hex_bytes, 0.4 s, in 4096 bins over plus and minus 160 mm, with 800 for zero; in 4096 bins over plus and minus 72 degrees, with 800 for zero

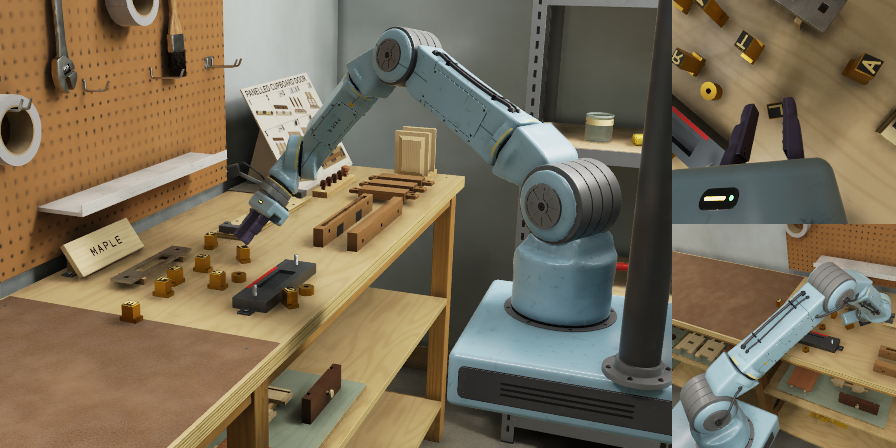R -180 497 1632, -62 73 -30, -43 1 90, 30. Base. Camera 551, 0 28 96, 100 -1 0

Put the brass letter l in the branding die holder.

7528078AF7F87FA7F7952800800800
